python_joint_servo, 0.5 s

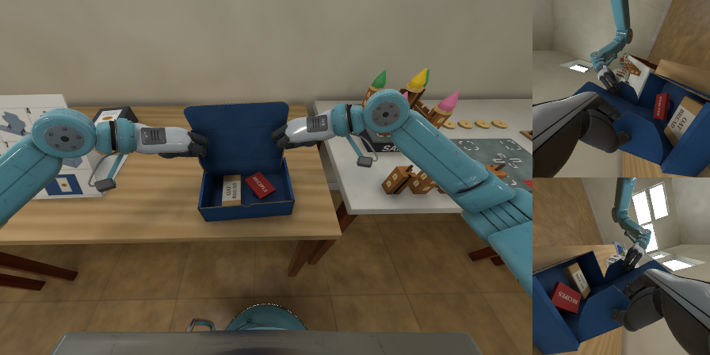R joints 63 38 -48 109 86 -55 -53, 521 -48 983, 45 34 -82, -17 94 30, 0, tips 15 40 122, 21 55 124, 5 56 123. L joints 45 58 -30 122 88 -51 -50, 496 171 982, 52 -24 -82, -5 95 -31, 0, tips 16 -41 123, 21 -55 124, 4 -55 124. Torso joints 253. Base. Head 0 52. Camera 164 0 1301, 62 0 -78, 0 -100 0
right.servo_j([1.102, 0.665, -0.831, 1.898, 1.499, -0.959, -0.927])
right.gripper.move(0.000)
right.move_thumb(0.015, 0.040, 0.122)
right.move_index(0.021, 0.055, 0.124)
right.move_middle(0.005, 0.056, 0.123)
left.servo_j([0.783, 1.014, -0.517, 2.127, 1.534, -0.890, -0.873])
left.gripper.move(0.000)
left.move_thumb(0.016, -0.041, 0.123)
left.move_index(0.021, -0.055, 0.124)
left.move_middle(0.004, -0.055, 0.124)
torso.move(0.253)
base.move(0.000, 0.000, 0.000)
head.move(0.001, 0.901)

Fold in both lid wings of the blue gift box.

right.servo_j([0.942, 0.751, -0.831, 2.063, 1.372, -0.793, -1.042])
right.move_thumb(0.016, 0.050, 0.119)
right.move_index(0.021, 0.050, 0.121)
left.servo_j([0.575, 1.099, -0.490, 2.266, 1.399, -0.678, -0.984])
left.move_thumb(0.017, -0.050, 0.119)
left.move_index(0.021, -0.047, 0.121)
left.move_middle(0.004, -0.055, 0.123)
